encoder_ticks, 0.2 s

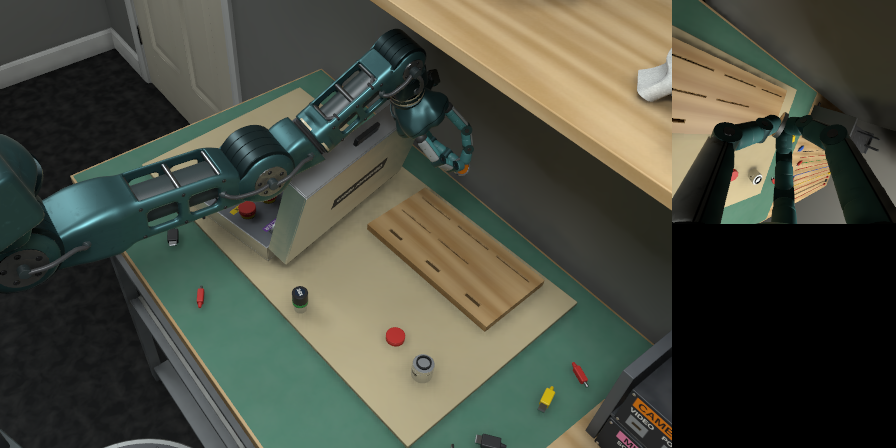R joints 22 77 41 7 -97 78, 695 -320 1087, 20 -65 -73, -35 -74 57, 3, tips 0 -13 153, 7 4 152, -7 4 151. Torso joints 607. Base. Camera -150 -642 1900, 55 37 -75, 58 -82 1
2300,2929,2517,2130,941,2941,3,0,-13,153,7,4,152,-7,4,151,607,0,0,2048

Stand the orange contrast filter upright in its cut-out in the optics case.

2271,2944,2517,2056,893,2767,0,0,-3,148,-4,-2,146,0,0,147,607,0,0,2048
